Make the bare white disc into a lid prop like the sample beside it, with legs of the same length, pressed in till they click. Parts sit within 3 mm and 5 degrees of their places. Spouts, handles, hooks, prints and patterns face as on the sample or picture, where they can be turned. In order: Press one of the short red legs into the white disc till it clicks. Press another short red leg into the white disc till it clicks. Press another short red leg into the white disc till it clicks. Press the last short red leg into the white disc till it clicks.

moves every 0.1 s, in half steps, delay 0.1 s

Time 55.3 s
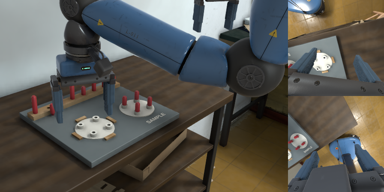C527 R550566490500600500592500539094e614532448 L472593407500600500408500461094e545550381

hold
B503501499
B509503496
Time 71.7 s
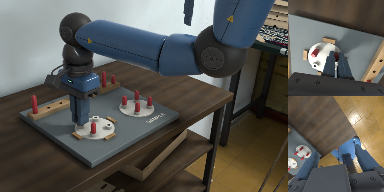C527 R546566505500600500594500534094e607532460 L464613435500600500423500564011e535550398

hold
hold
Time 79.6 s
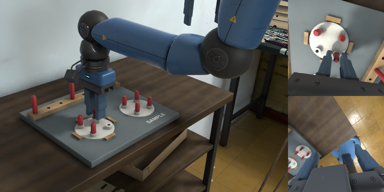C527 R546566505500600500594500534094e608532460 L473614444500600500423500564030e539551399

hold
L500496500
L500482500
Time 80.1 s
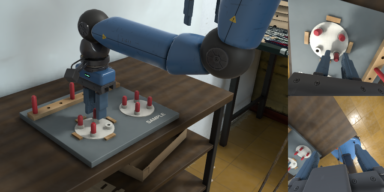C527 R546566505500600500594500534094e608532460 L473612444500600500423500564030e539551399

L501438506
L505444531
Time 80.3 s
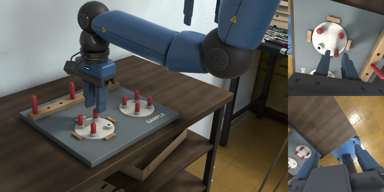C527 R546566505500600500594500534094e608532460 L473607444500600500423500564030e539551399

L509456563
L513468588
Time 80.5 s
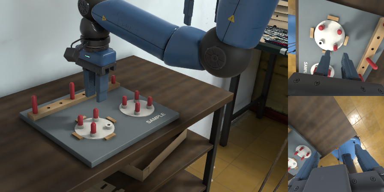C527 R546566505500600500594500534094e608532460 L473600447500600500423500564030e538550400

L514478603
L514488607
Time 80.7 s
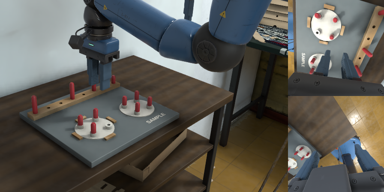C527 R546566505500600500594500534094e608532460 L474597456500600500423500564030e535549405

L514494607
L516502606
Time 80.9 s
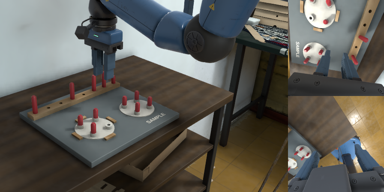C527 R546566505500600500594500534094e608532460 L476595468500600500423500564030e531547412

L516512604
L515532596
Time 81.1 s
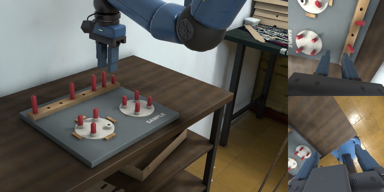C527 R546566505500600500594500534094e608532460 L477595480500600500423500564030e528544419

L512546581
L507546550
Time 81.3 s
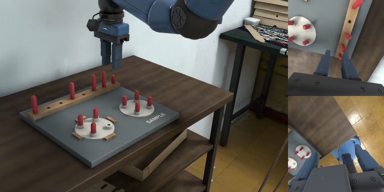C527 R546566505500600500594500534094e608532460 L479599491500600500423500564030e526540427

L501536520
L499520503
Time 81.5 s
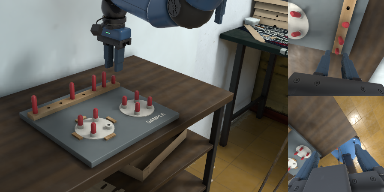C527 R546566506500600500594500534094e608532460 L480604498500600499423500564030e525537432

hold
hold
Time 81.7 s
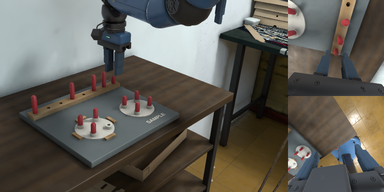C527 R546566506500600500594500534094e608532460 L480606498500600500423500564030e524536432

L499500498
L500504500
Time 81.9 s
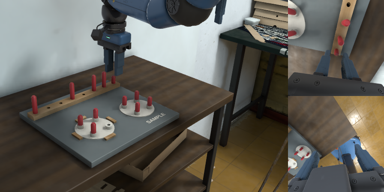C527 R546566505500600500594500534094e608532460 L480606498500600500423500564030e524536432

L498514501
L499524503
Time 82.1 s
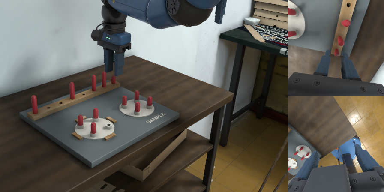C527 R546566505500600500594500534094e608532460 L480607498500600500423500564030e524536432

L500528500
L500526500
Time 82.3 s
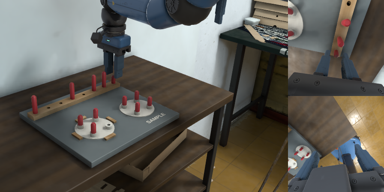C527 R546566505500600500594500534094e608532460 L480609498500600500423500564030e524536433

L500516500
hold
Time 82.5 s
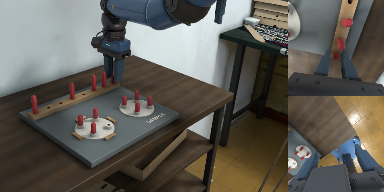C527 R546566505500600500594500534094e608532460 L480613498500600500423500564030e523535434

hold
L500500500500500500470
hold
